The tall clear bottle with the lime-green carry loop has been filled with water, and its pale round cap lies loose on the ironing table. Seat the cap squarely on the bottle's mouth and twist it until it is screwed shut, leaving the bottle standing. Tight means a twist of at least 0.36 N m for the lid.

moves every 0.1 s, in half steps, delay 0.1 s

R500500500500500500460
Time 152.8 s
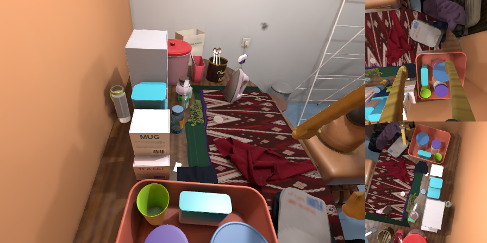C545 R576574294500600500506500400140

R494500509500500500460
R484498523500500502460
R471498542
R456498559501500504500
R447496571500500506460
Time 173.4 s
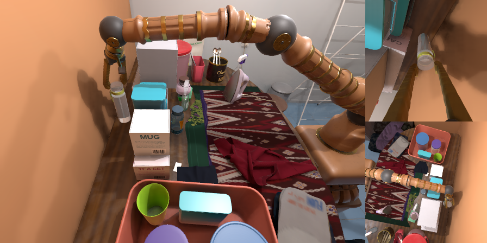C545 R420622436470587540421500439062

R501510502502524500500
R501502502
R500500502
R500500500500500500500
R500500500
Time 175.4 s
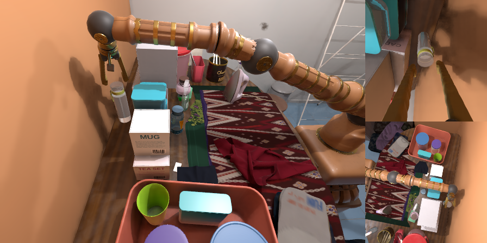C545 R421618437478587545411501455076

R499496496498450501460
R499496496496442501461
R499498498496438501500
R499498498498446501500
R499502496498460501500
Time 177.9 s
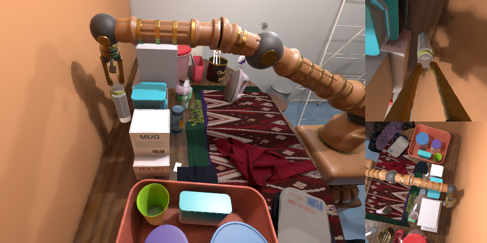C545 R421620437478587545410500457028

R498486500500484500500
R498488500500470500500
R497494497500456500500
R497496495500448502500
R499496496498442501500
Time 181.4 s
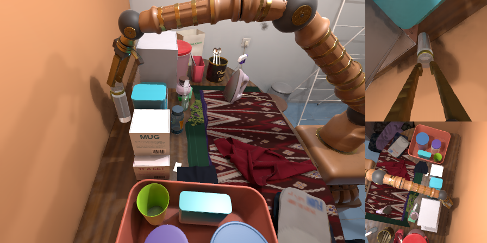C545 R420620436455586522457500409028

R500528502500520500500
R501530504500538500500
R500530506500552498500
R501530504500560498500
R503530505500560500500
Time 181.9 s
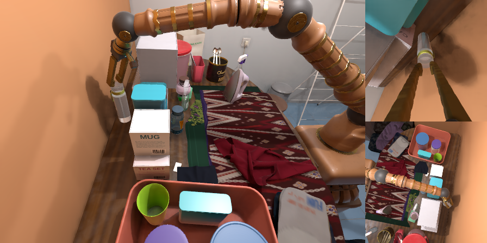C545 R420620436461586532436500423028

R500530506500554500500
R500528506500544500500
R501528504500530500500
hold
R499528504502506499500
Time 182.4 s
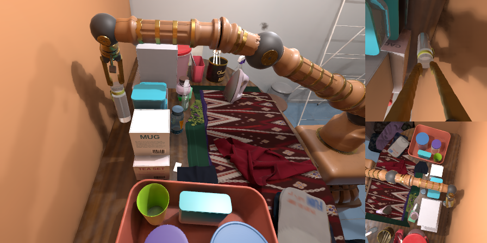C545 R421620437477587544411500455028

hold
hold
hold
R500510502
R500494500500500500500
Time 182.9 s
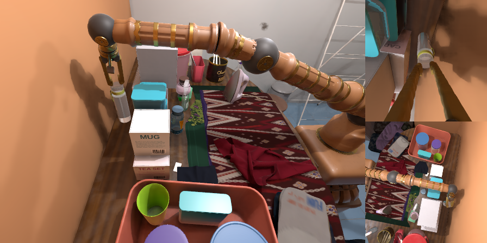C545 R421620437479587545409500458028

R500488500500488500500
R498486500500474500500
R496488499500460500500
R499496498500450502500
R499496496498444501500
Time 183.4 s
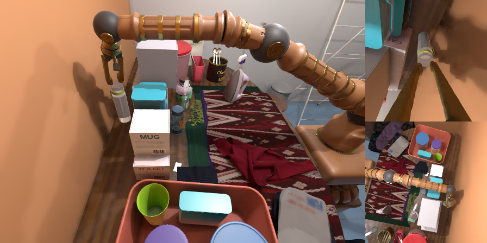C545 R421618437474587543416501446028

R499496496498442501500
R499500498498448501500
R499502498498460501500
R500506500498476500500
R500510500498490500500
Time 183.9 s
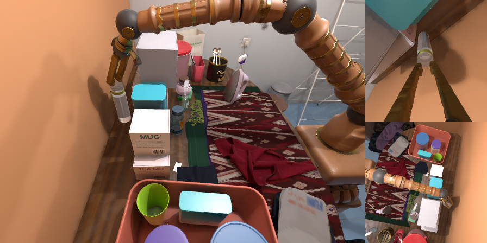C545 R420619436455586524454501411028

R500518500
R498526501
R498528501498510500500
R500528502500522498500
R499530504500538498500
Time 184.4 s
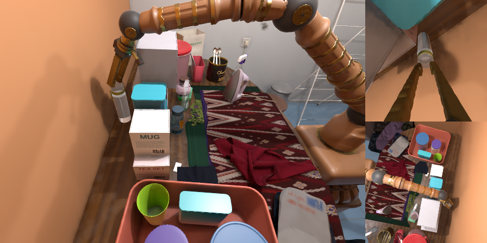C545 R420620436455586522455500411028

R500532506500554500500
R503532505500560500500
R500534506500560500500
R500536506500554498500
R501536504500542498500
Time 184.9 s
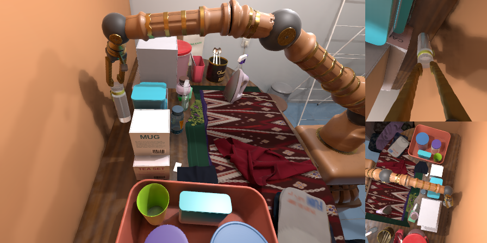C545 R421620437469587540420500440028

R501524504500528500500
R501502502502514500500
R500490500502498500500
R498486500502482500500
R498486500500468500500
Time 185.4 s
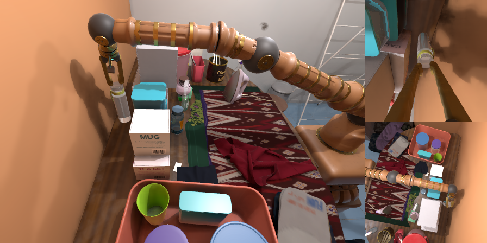C545 R421620437478587545410500456028

R499494498500456500500
R499496496498448501500
R497496495498442501500
R499496498498442501500
R499500498498454501500
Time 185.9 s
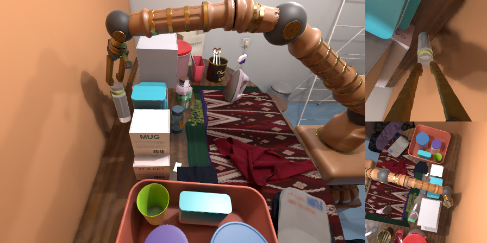C545 R420618436462586533436501423028

R499504498498468500500
R500510500498484500500
R500516500
R498530500498498500500
R498540501498502500500
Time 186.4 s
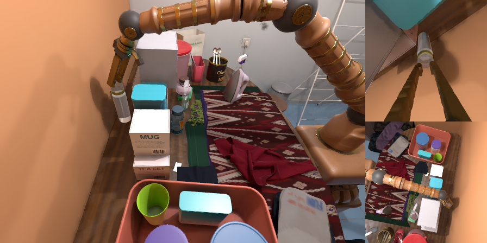C545 R420620436454586522457500410028

R499540504498516500500
R499538504500530498500
R499540504500546498500
R500540506500558500500
R500542506500562500500
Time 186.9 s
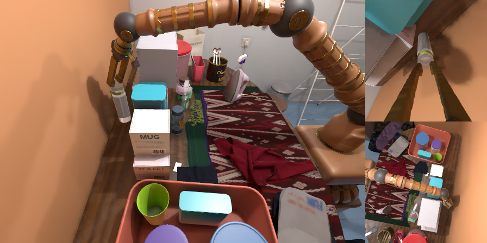C545 R420620436460586530440500420028

R500542506500558498500
R500542506500548498500
R500542506500536500500
R500542506500520500500
hold
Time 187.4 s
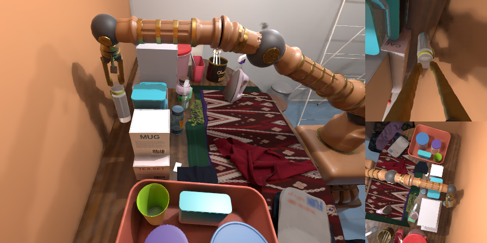C545 R421620437476587544412500453028

hold
R500518502
R500496502
R498488501502490500500
R498484500502474500500
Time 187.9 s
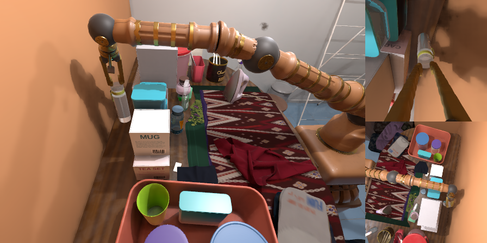C545 R421620437479587545409500458028

R499488498500460500500
R499496498498452500500
R499496496498446501500
R499496496498440501500
R499498498498446501500
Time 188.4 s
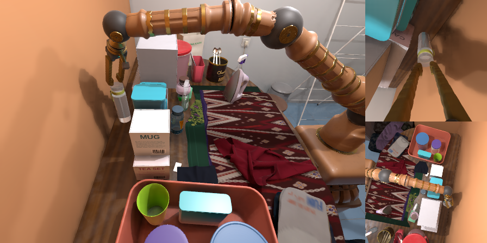C545 R420618436464586535431501427028

R499502498498460501500
R498508500498476500500
R500512500
R500524500
R498536501
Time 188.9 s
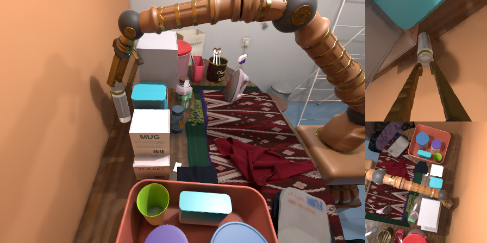C545 R420620436455586522458501409028

R498542501498510500500
R500542502498522500500
R499542504500538498500
R500542506500554498500
R500542506498560500500
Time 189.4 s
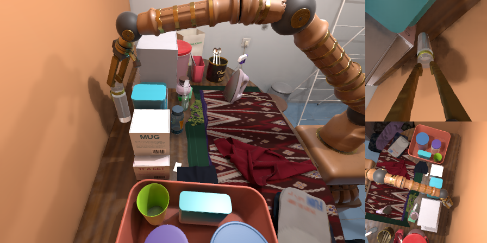C545 R420620436457586526448500415028

R500542506500560500500
R500542506500554498500
R501542504500544500500
R501542504500532500500
hold
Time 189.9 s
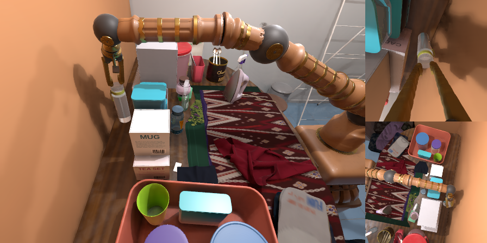C545 R421620437476587544412500452028

hold
hold
hold
R500506502500504500540
R500474500500504500540
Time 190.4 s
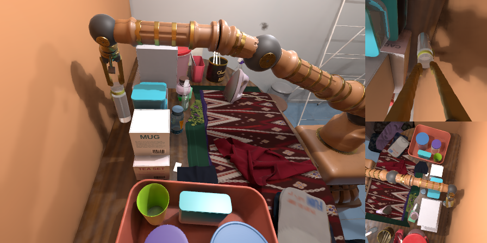C545 R421620437478587545410500457028

R500454500502500500540
R502446499502492500540
R504436499500482500540
R506418500500476500540
R509408498500472500540
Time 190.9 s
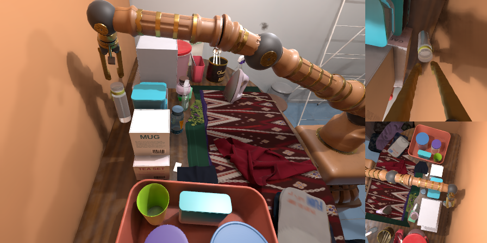C545 R421611437477586545412500453035

R511406497500470500540
R515402498498470501540
R515406498498470501540
R517410498498470501540
R519420499498474500540
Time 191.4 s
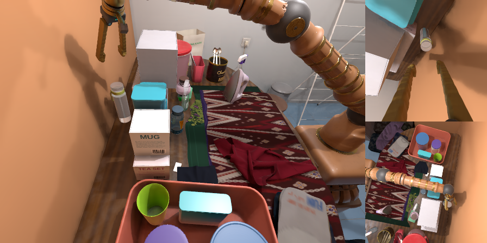C545 R424586436465586537428500431078

R515436500500480500540
R509460498500486500539
R506482500
R502492499
hold
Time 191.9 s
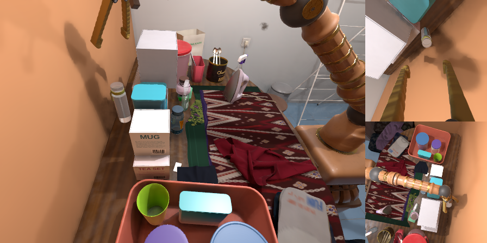C545 R428569436459586529442500418128

R500500500
hold
hold
hold
hold
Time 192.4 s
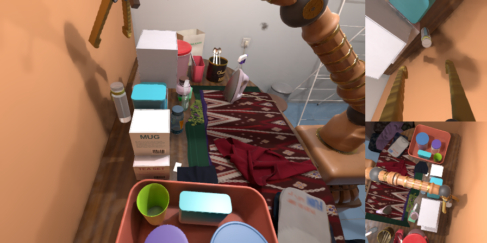C545 R428569436459587529442500418140

hold
hold
hold
hold
hold
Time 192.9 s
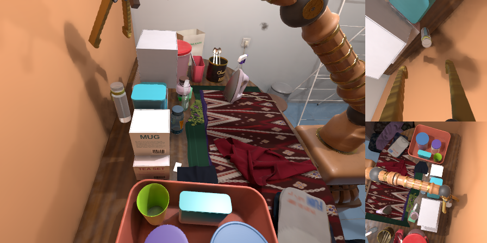C545 R428569436459587529442500418140

done
